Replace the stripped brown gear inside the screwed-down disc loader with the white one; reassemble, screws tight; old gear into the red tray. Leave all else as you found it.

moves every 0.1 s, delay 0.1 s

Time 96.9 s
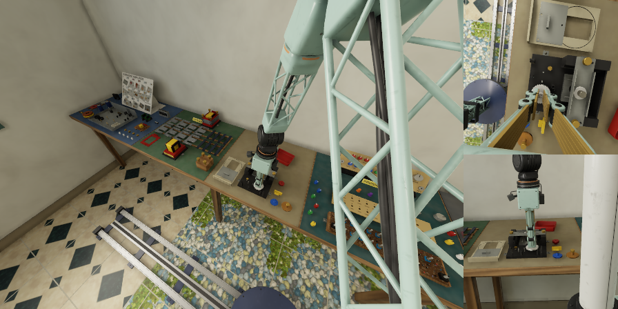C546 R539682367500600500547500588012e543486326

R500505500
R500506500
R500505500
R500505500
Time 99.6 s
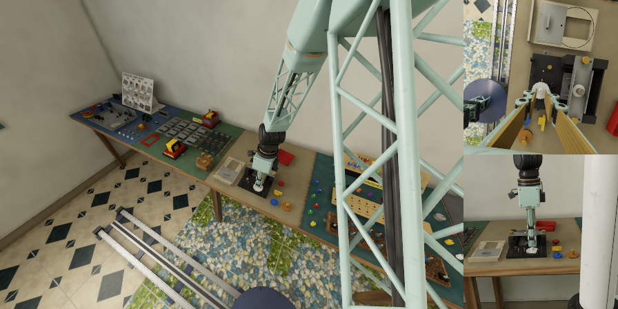C546 R540679366500600501547500588023e543484325

R535498492
R540500490
R539500490
R530500492
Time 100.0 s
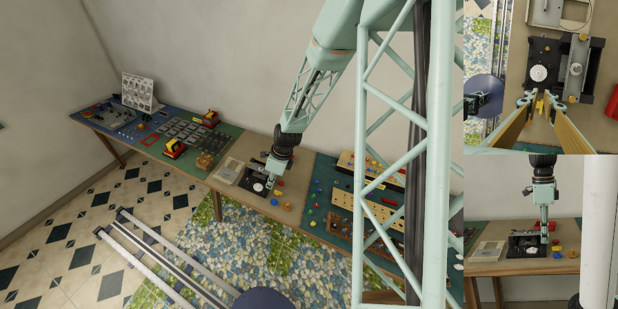C546 R555679363499600501547500588018e554483323

R520500495
R509500498
R503500499
hold
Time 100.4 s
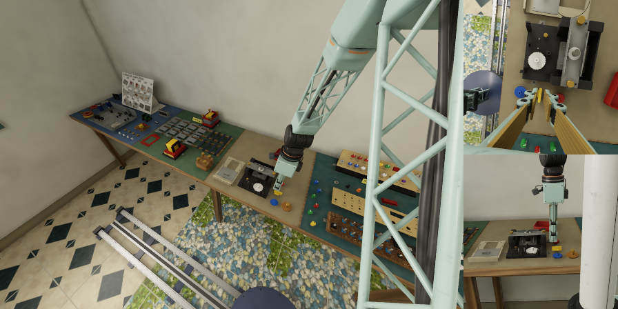C546 R563678361499600501547500588018e561482322

hold
R504501498
R507501496
R508504496500501500500
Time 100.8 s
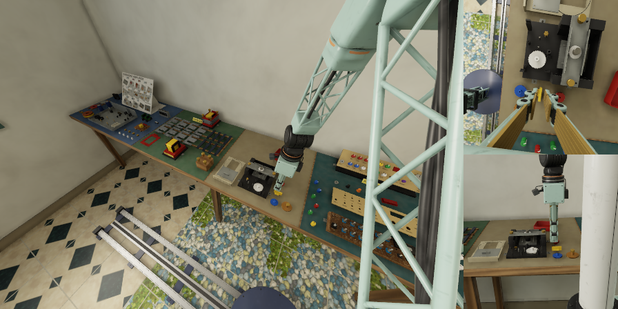C546 R564679360500600500547500588018e561482322

R506508497
R504517498
R501522499
R500517501
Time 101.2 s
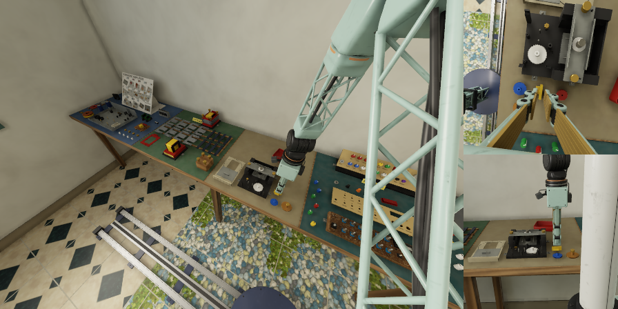C546 R566684359500600500548500588018e564485325

R500508500
R500502500
hold
hold
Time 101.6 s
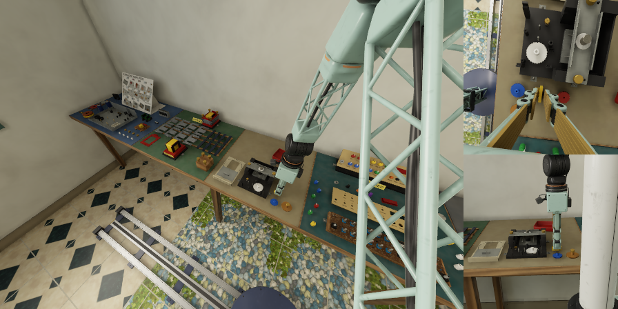C546 R566688359500600500548500588018e564489329

R500500500500500500482
R500500500
hold
hold
hold
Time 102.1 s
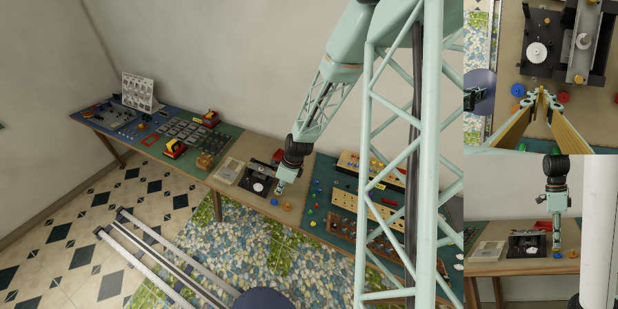C546 R566688359500600500548500588007e564489329

hold
hold
hold
R499492500
R498483501
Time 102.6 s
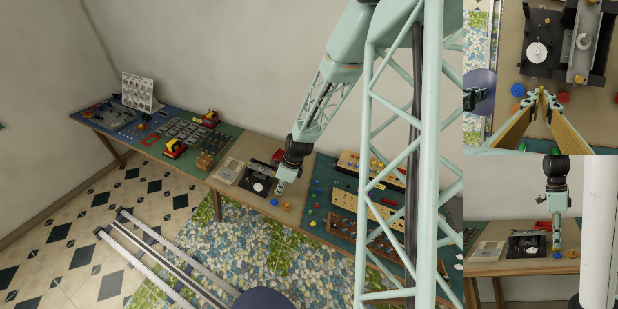C546 R566687359500600500548500588007e564489329

R493475505
R486473510
R476479517
R468488523
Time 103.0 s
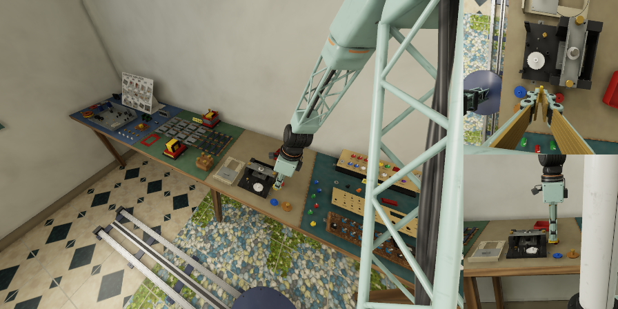C546 R562677362500600501548499588007e561482322

R465497526
R468501522
R477509516501499501500
R487516509
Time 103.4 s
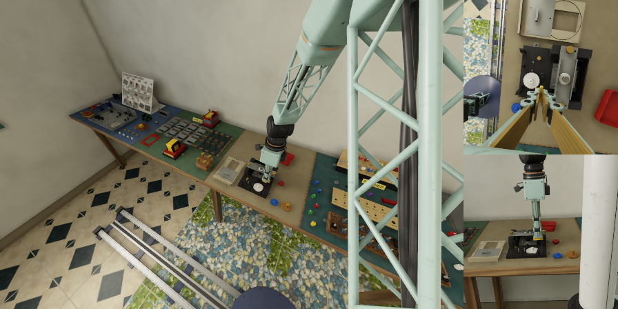C546 R548675372501600499548500588007e550483323

R495518505
R499514501
R500508500
hold
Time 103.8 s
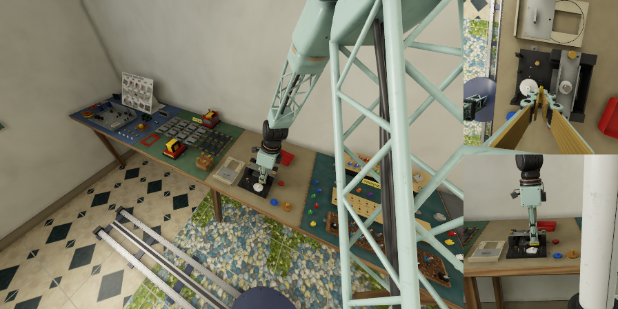C546 R545682374500600500547500588007e547488328

hold
hold
R500501500
R500504500
R500506500
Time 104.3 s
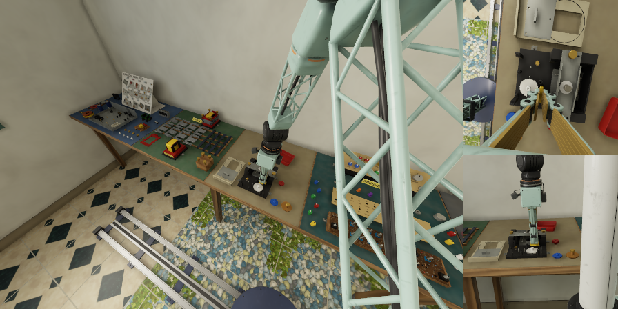C546 R545683374500600500547500588007e548488329

R500506500
R500505500
hold
hold
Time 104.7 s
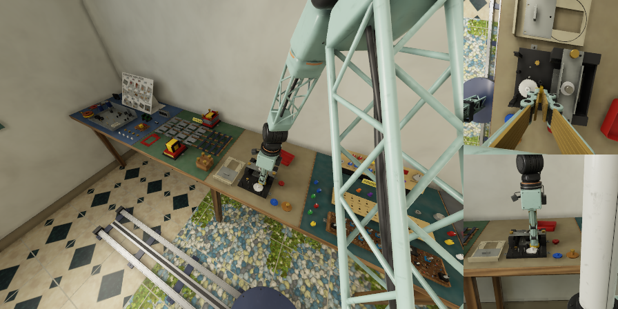C546 R545685374500600500547500588007e547490331

R500501500500500500510
R500501500500500500508
hold
hold
hold
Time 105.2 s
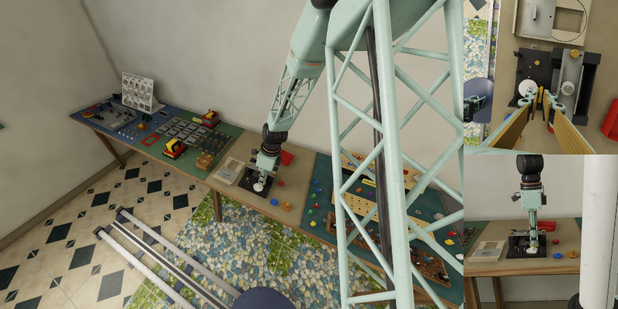C546 R545685374500600500547500588015e547490331

hold
R500490500
R501480499
R502476494
R504479489500500500509
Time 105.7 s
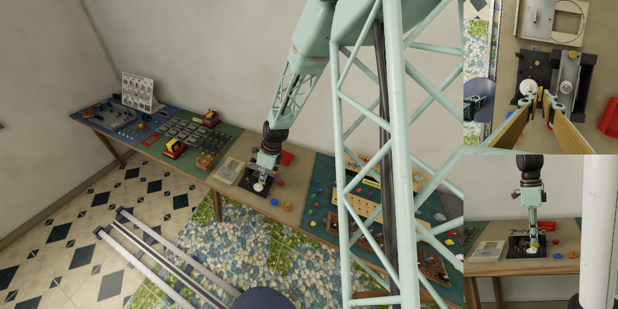C546 R545681374500600500547500588015e548487328

R507486478
R511494468
R514500460
R515500457
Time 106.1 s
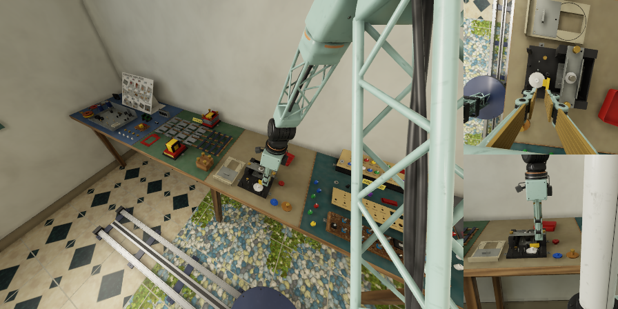C546 R549674364500600501547499588024e550480320

R513501462
R510505472
R505510483
R502512493
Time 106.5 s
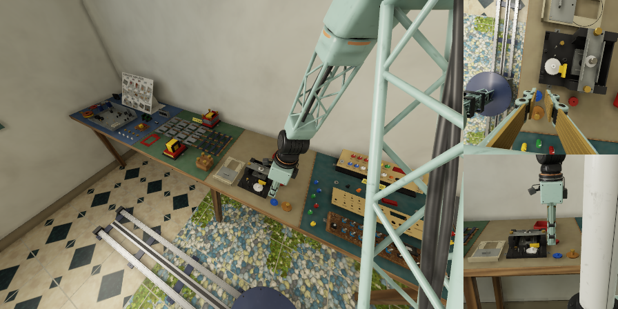C546 R554675348500600502547498588024e554477316

R501508498
hold
R500500500
hold
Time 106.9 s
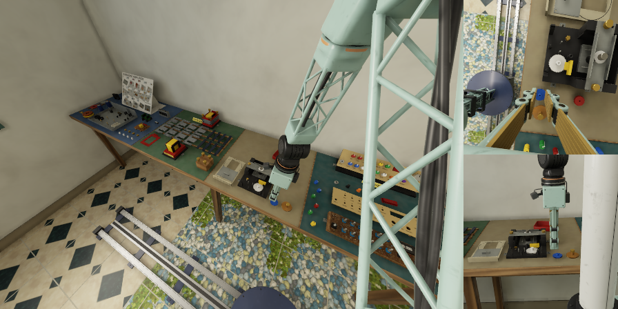C546 R555678346500600501547499588024e555479319

hold
hold
R506504496
R511508493
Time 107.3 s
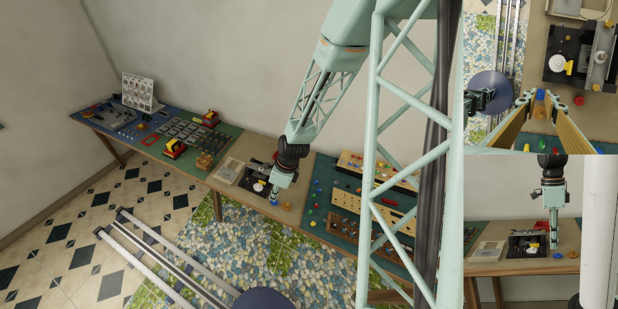C546 R555679347500600500547500588024e555479319

R508516495
R502522499
R500518501
R500509501
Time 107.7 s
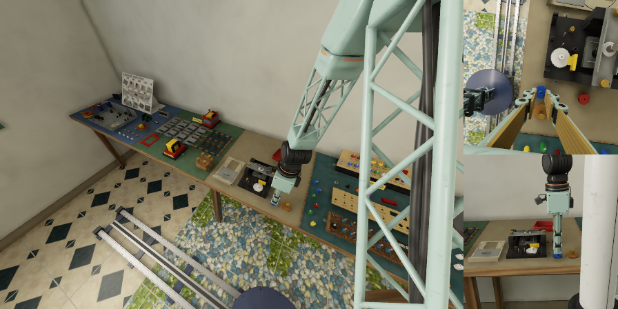C546 R558685344500600500547500588024e557484325

R500502499
R500501500
hold
R500500500500500500484
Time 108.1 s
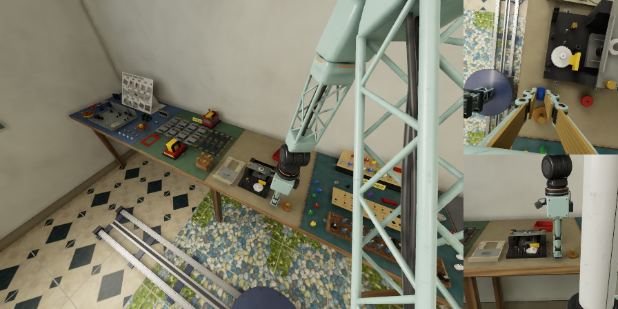C546 R558688345500600500547500588024e557486327

hold
hold
hold
hold
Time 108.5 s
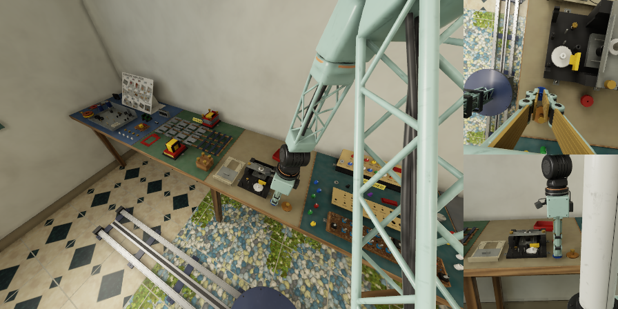C546 R558688345500600500547500588011e557486327

R500500500500500500496
R500500500500500500504
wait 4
R500492501
R499484501
R495475504
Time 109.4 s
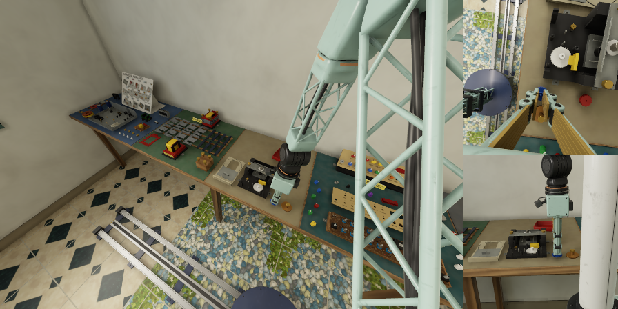C546 R558685345500600500547500588011e557485326

R490471510
R482474516
R476482523
R470491531
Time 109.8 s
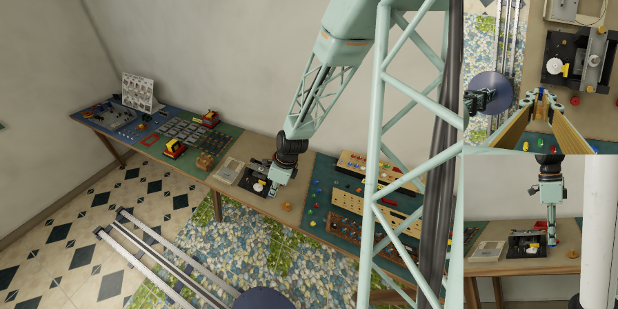C546 R552674350501600501547499588011e553477317

R467497534
R466501533
R468502530
R475506524
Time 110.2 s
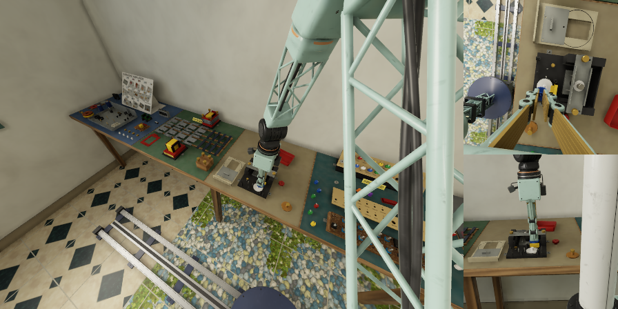C546 R538673364502600499547500588011e543479318

R483512517
R490515509
R496515503
R500509501
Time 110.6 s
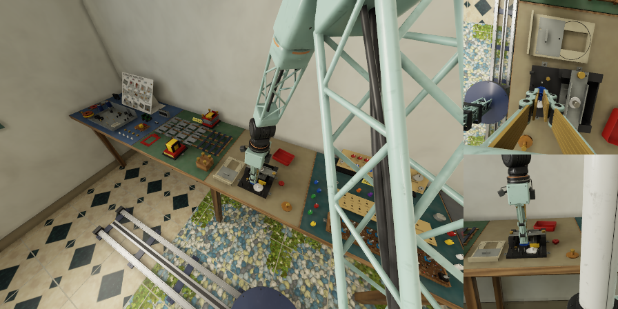C546 R531678370501600499547500588011e538484324

hold
hold
hold
R500501500
R500503500
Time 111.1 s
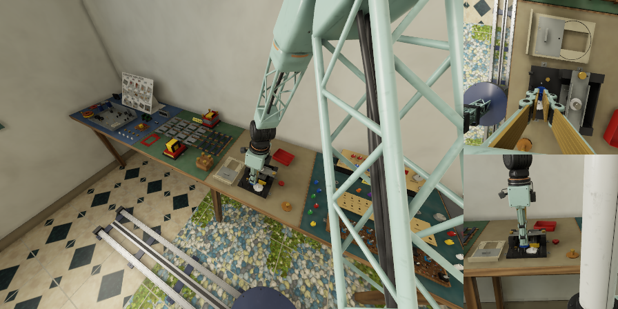C546 R531679371500600500547500588011e538485325

R500505500
R500506500
R500505500
R500505500
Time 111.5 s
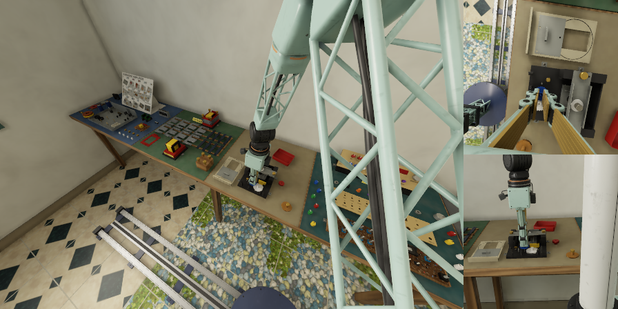C546 R531681371500600500547500588011e537487326

R500505500
R500506500
R500506500
R500506500
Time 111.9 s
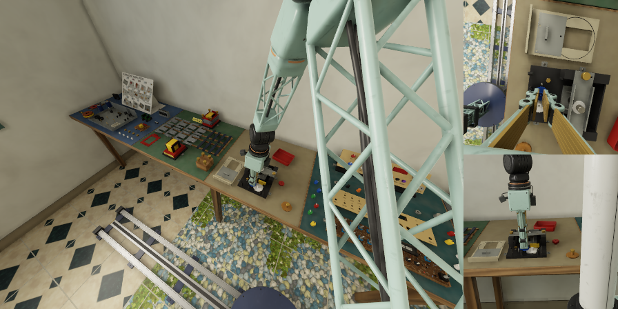C546 R531683371500600500547500588011e537489328

hold
hold
hold
hold
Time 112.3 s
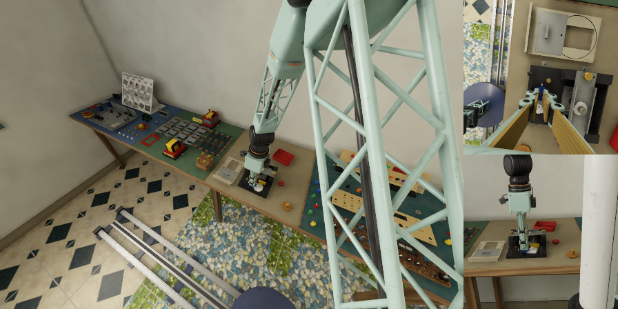C546 R531685371500600500547500588011e537490329

hold
hold
hold
hold
R500500500500500500510
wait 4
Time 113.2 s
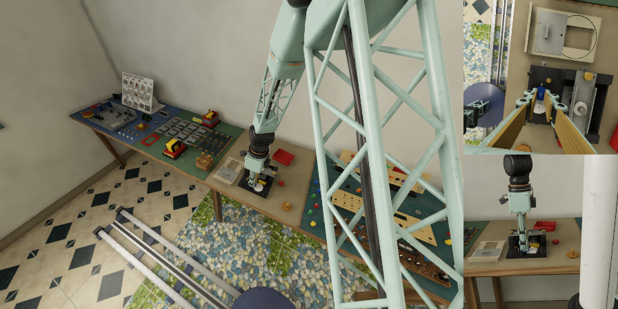C546 R531685371500600500547500588021e537490329

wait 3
R500492500
R501483500
R504472500
R509468501499501500500
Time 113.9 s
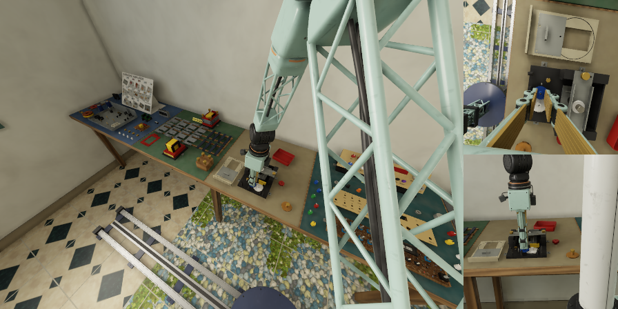C546 R531681371500600500547500588021e538487327

R517472502499505500500
R525482504500508500519
R537491506500512500500
R546496506499515500500
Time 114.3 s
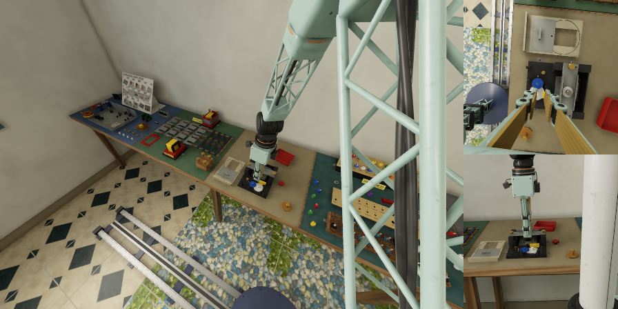C546 R539670371500600500553500585021e544479319

R551500507499516500500
R550501507500515499500
R543501505500514499500
R534504504500513498500
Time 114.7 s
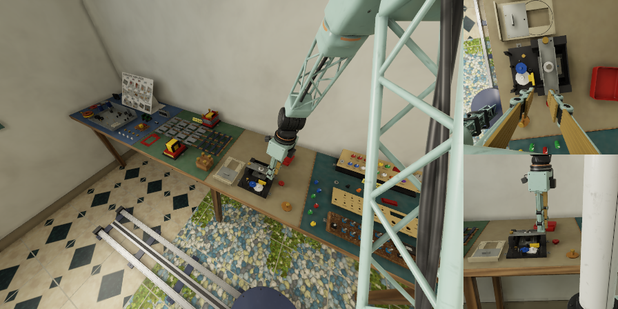C546 R559669375499600500571501570040e558480320

R524512503500508498500
R515520502
R507522501
R501518500
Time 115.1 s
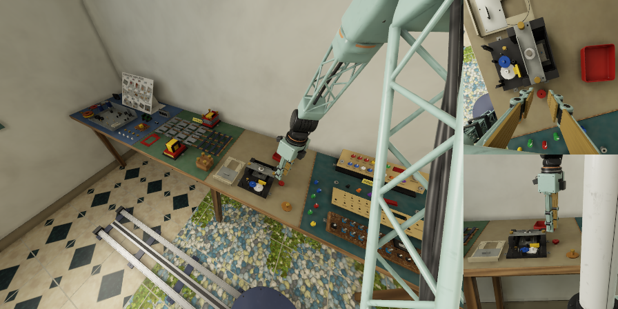C546 R571674376499600499579502561040e566484324

R499509499
R500503500
hold
hold
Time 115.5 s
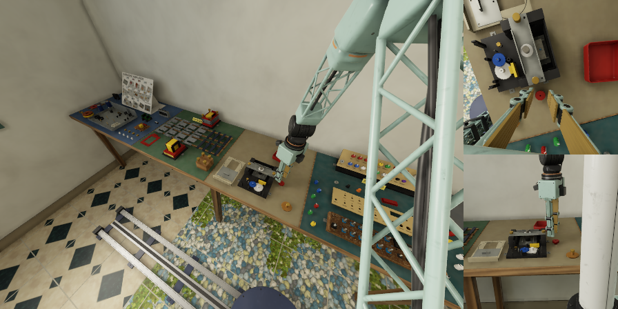C546 R571678376500600499579501561040e566487327

R504504495
R508508490
R506517492
R502522498
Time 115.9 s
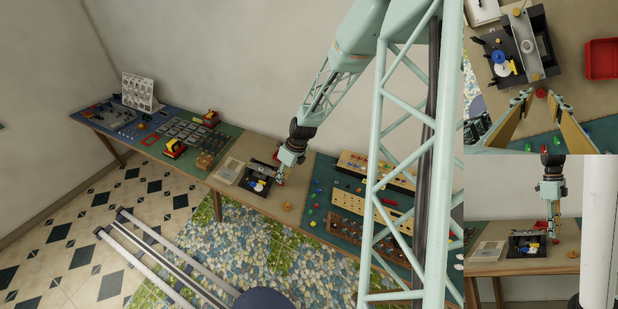C546 R573680374500600499579500561040e568487327

R500518500
R500509500
hold
hold
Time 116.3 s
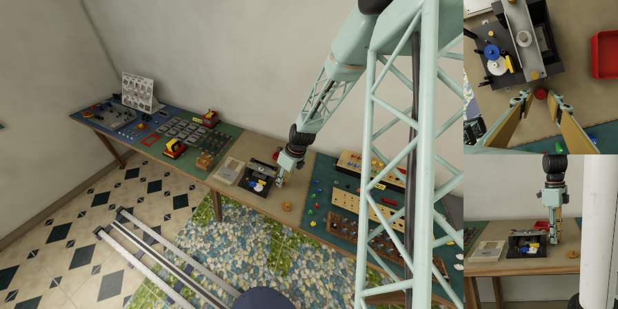C546 R574687373500600499579501561040e569492332

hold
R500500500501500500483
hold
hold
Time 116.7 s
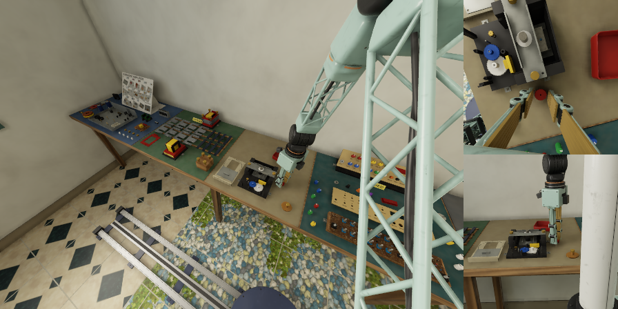C546 R574687373500600500579500561040e569492332

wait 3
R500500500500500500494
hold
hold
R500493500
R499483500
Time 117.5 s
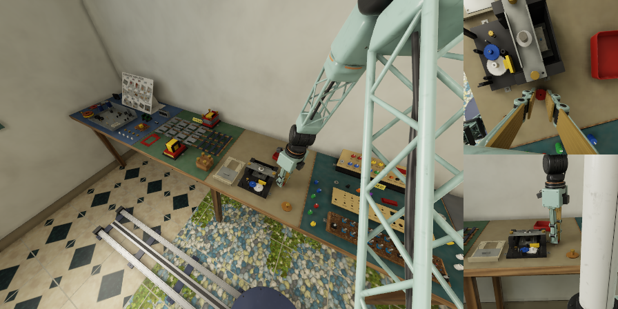C546 R574687373500600500579500561028e569492332

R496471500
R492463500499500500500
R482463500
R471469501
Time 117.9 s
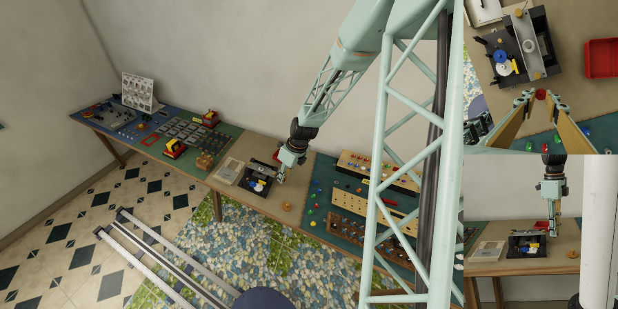C546 R572676373500600501579499561029e566484324

R458481501
R449490501
R445497501
R446500501
